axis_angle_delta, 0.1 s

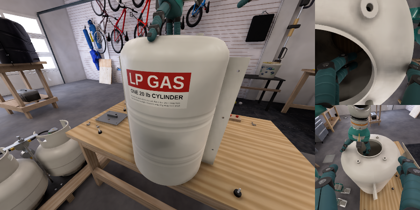R 555 78 1214, -18 83 -53, 98 20 -3, 126, tips 0 -75 146, 12 74 147, -12 74 147. L 470 231 1084, -20 -4 -98, -96 -18 20, 106, tips 0 93 135, 12 -30 147, -12 -29 147. Base. Head 36 26. Camera 182 54 1075, 73 53 -44, 59 -81 0

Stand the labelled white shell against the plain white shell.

right position: 0.1 0.0 0.0; thumb: 0.0 0.0 0.0; index: 0.0 0.0 0.0; middle: 0.0 0.0 0.0
left position: 0.2 0.1 0.3; rotation: 0.30 -0.95 0.11 0.8; gripper: 9.2; thumb: 0.0 -4.4 1.1; index: 0.0 -2.8 0.0; middle: 0.0 -2.9 -0.1
base: 0.0 0.0 0.0
